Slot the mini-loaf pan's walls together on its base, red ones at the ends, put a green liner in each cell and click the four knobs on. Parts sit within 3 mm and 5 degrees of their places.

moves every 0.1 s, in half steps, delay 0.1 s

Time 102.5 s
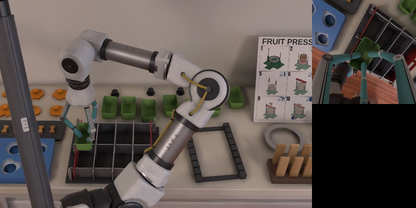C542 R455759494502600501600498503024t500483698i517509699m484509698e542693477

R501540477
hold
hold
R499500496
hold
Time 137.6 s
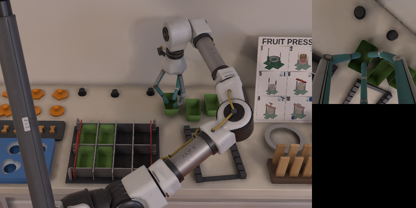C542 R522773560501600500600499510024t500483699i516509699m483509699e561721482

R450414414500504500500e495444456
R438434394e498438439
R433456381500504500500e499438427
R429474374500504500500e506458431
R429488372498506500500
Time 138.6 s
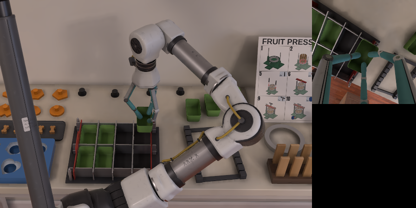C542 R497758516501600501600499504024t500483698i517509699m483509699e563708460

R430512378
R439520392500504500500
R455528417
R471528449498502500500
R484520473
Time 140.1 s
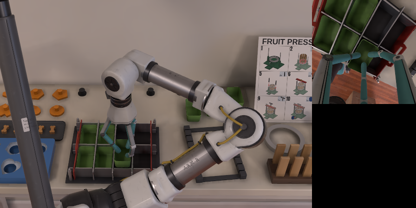C542 R484770493503600500600497502024t500483698i517509699m483509699e563706457

R499538496
R500530498
hold
R498508498
hold
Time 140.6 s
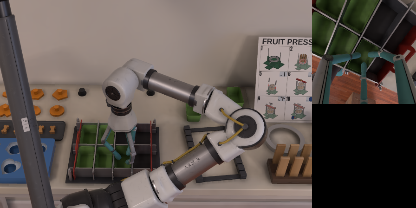C542 R484776493503600500600497502024t500483698i517509699m483509699e564709459

hold
hold
Rt500500501i499500501m501500501
R500496498t500502501i497499501m503499501
R500494498
R500490498t500501500
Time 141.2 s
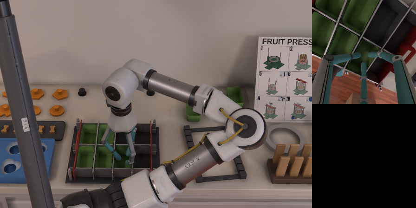C542 R484776493503600500600497502020t500484699i514508700m485509700e564709459

R497476496t500506498i493496497m507496497
R500456498t500501500i499499500m502499500
R507432505t500503500i496497499m504498499
R522418516t500497501i502501501m498501501
R546430537500498500500
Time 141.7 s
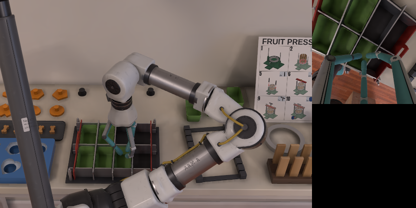C542 R485767494503600500600497502011t500488699i510506699m490506699e564707457

R573452559m498501501e522536500
R593476575e524534487
R605490583e516514468
R609494586502498498500e506494458
R612496587e496480462
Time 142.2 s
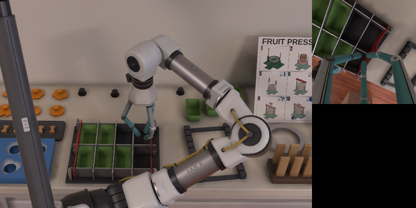C542 R503762509502600500600498503016t500485699i512507699m487507700e567711453

R614496589e493480475
R614498589e497494496
R614498589e499502515
R614498589501498496500e489490518
R614498589e485488528
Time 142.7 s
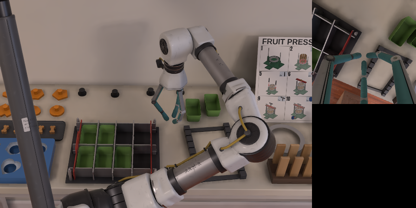C542 R526762528502600500600498504016t500485699i512507699m487507700e566708451

R612496589e485492538
R612496589
R612498589504498497500
R612498589
R612498589
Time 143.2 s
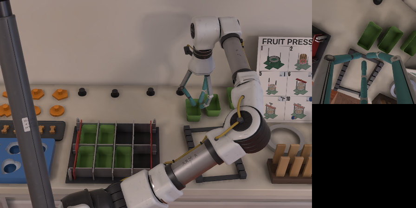C542 R549761547503600500600497505016t500485699i512507699m487507700e563708460

R612498587
R612498587
R612498587501498496500
R609500586
R595516576
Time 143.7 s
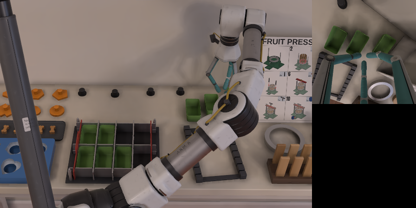C542 R571762565504600500600496506016t500485699i512507699m487507700e556709477

R578534562
R551548539
R528552519
R509538506
hold
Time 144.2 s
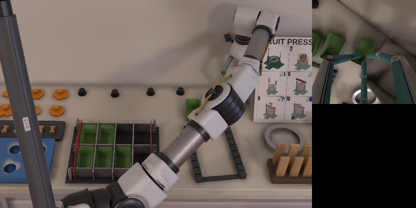C542 R582770574505600500600495506016t500485699i512507699m487507700e553715488

hold
hold
hold
R498512492502500500500
R498528490
R498536490
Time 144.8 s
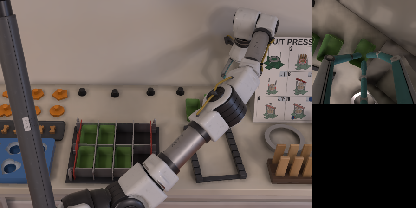C542 R582773574505600501600495506016t500485699i512507699m487507700e555716486

R498534492
R497522495
hold
hold
hold
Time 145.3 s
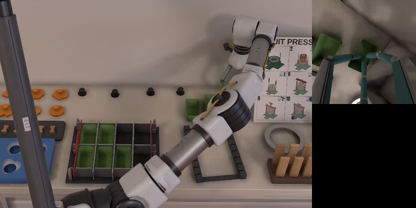C542 R582778574505600501600495506016t500485699i512507699m487507700e557717485

hold
Rt500498500i502502500m498501500
hold
Rt500498500i503501500
Rt500497500i503501500m498501500
Ri503501500m498501500
Rt500497500i503502500
Ri503503501m498502500
Rt500496501i503504501
Rt500495501i503505501m499503499
Rm499504500
Ri503505501m498505500
Rm497505501
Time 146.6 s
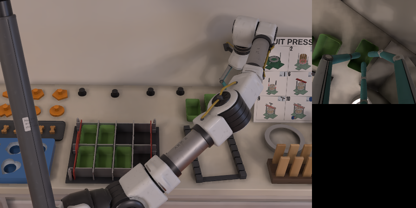C542 R582778574505600501600495506024t500483699i517509699m484509698e557717485

hold
hold
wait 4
R494474493
R490450490
R476418482
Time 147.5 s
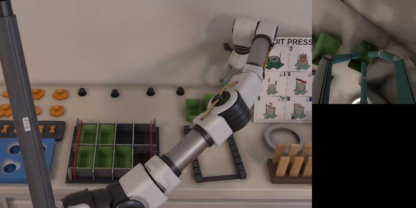C542 R582776574505600501600495506024t500483699i517509699m484509698e556716485

R456398472
R428400458
R405414444
R388438431500502500500
R379460427
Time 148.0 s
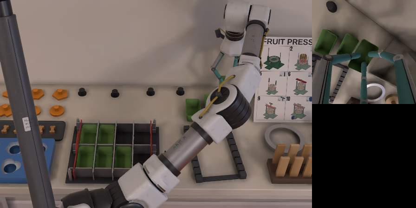C542 R568758566506600502600494506024t500483699i517509699m484509698e555706476

R372478424
R370488422498502500500
R370494422
R370496422498502500500
R370498422
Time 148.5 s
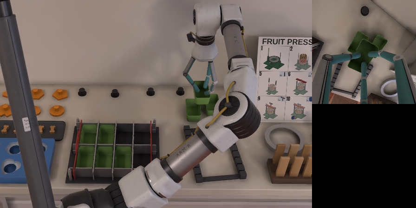C542 R543756551507600502600493505024t500483699i517509699m484509698e558702463

R370498422
R370496424
R368496425500502502500
R370498424
R370498422
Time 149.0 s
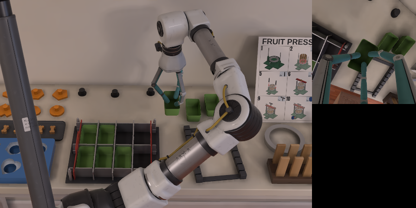C542 R517756536507600502600493504024t500483699i517509699m484509698e556697457

R370502422
R370506424498502500500
R373516428e473480518
R382524432e476484523
R409536445e485494526
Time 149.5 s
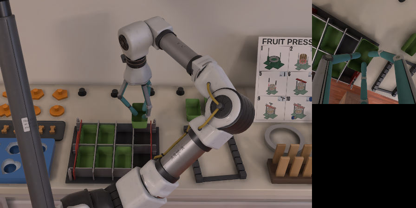C542 R491758522508600502600492503024t500483699i517509699m484509698e549691457

R439538461
R467530478
R486516491500500502500
hold
hold
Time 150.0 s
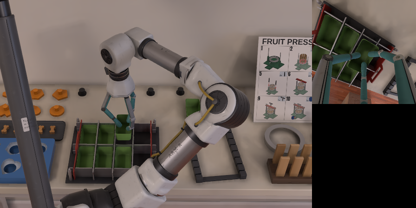C542 R483764517507600501600493502024t500483699i517509699m484509698e548690459

hold
hold
hold
R498498498
R498498500
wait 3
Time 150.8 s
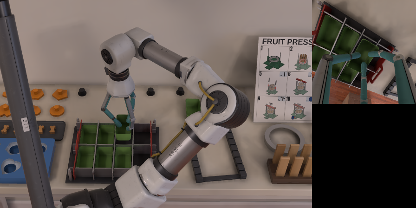C542 R483764518507600501600493503024t500483699i517509699m484509698e548690460

R502506498
R502516498500500502500
R502530498
R501540496
R499546496
R500546498
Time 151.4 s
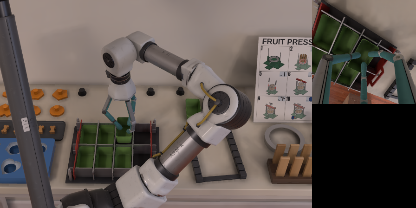C542 R484769518506600501600494503024t500483699i517509699m484509698e550692461

R500540498
R498530498
R497518496
hold
hold
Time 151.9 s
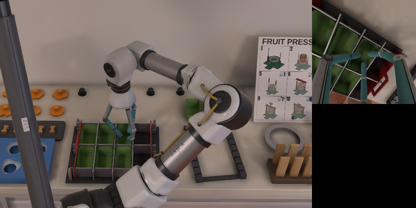C542 R484776518506600501600494503024t500483699i517509699m484509698e551694463

hold
hold
R500496498t500503501i496499500m502499501
hold
R500494498i496498500
R500492498t500502499m502499499
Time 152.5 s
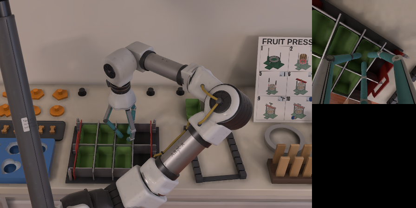C542 R484776518506600501600494503018t500486700i514508699m486508699e551694463

R499478496500502500500t500506498i493496498m507496498
R500462498500508500500t500501500i499499500m501500500
R502450500500528500500t500503499i495497498m504498499
R507446503500548500500t500496501i503502501m498501501e495494495
R518454511500564500500m498501501e499498496
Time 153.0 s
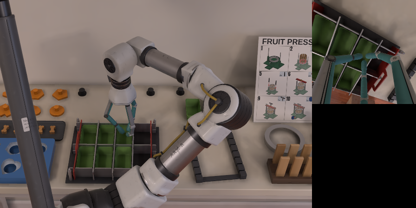C542 R484770518506600501599494490009t500489698i509505698m490506698e550692461

R533466520500572500500
R544478528500576502500e510510498
R549488529500578502500e517518503
R552494532502580502500e515516503
R553498532502580500500
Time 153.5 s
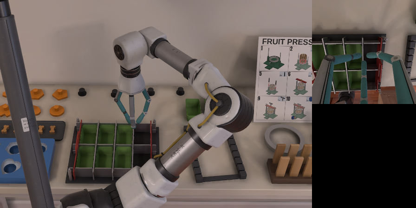C542 R492766523504600498581496442016t500486699i513507699m488507699e552693459

R553496532502580500500
R553496530502580500500
R553498532502580500500e509512506
R553498532502580500500e512516510
R552498532502580500500e508510509
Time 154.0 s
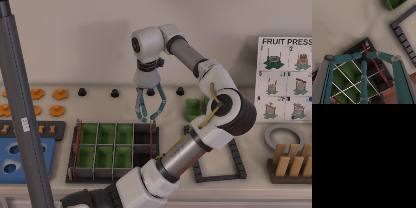C542 R503765530502600497538496407016t500486699i513507699m488507699e553694458

R553498532502580500500e496498503
R551496530502578500500e492494502
R553496530502578500500e504510509
R553498532502580500500e507512513
R553498532502580500500
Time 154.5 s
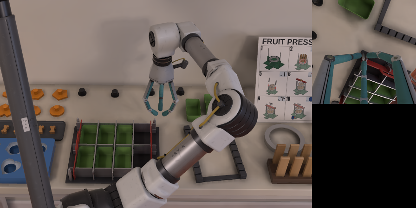C542 R514765537500600497483497401016t500486699i513507699m488507699e553694458

R553498532502580500500
R551496530502580498500e497502515
R552496532502580498500e504510520
R552498532502580498500
R553498530502580498500
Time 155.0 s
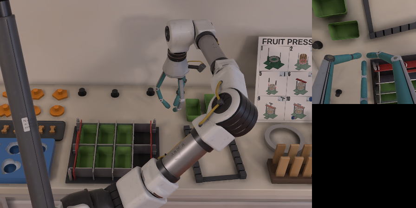C542 R525766544499600498433498426016t500486699i513507699m488507699e553695459

R551496530502578498500
R551496530502578498500e494504522
R551498530502578498500e501514526
R551504530502578498500e502514528
R546512527502576498500
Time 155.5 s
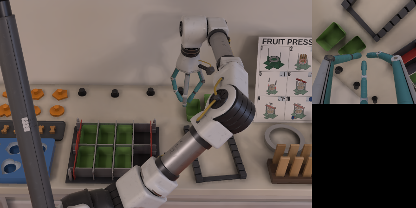C542 R535766551499600499404499472016t500486699i513507699m488507699e552694462

R535524519502558498500
R523534512502538500500
R511528506
hold
R500504498
